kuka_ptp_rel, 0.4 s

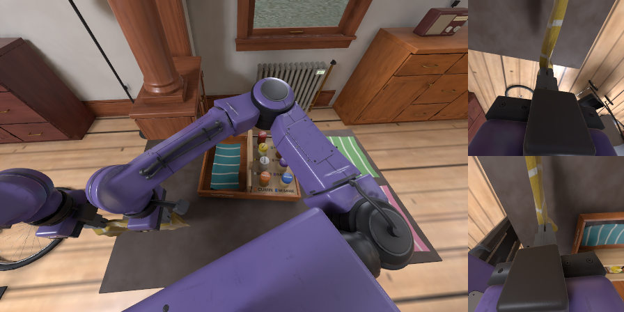R joints 103 3 88 108 -46 -102 67, 297 101 181, 0 0 -100, 94 -35 0, 2. L joints 157 69 28 136 -46 -95 -29, 359 267 180, 0 1 -100, -94 35 0, 2. Torso joints 735. Base. Head -25 55. Camera 115 -30 640, 52 -24 -82, -42 -91 0

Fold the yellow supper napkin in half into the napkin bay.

R: PTP_REL {A1 -1.21, A2 7.31, A3 1.07, A4 2.19, A5 0.51, A6 -2.92, A7 -10.33}
R: GRIP(3.0)
L: PTP_REL {A1 -4.10, A2 -7.21, A3 5.31, A4 -1.85, A5 2.36, A6 4.78, A7 7.50}
L: GRIP(3.1)
